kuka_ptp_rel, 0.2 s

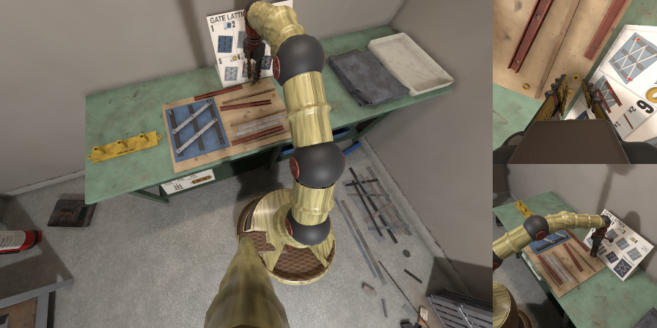R joints -9 34 23 52 -1 69 -127, 774 112 67, 2 -1 -100, 70 72 1, 32. Torso joints 29. Base. Camera 36 189 714, 36 -2 -93, -6 -100 0

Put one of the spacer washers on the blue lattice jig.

PTP_REL {A1 -0.05, A2 0.50, A3 -0.20, A4 -0.36, A5 -0.18, A6 0.48, A7 0.12}
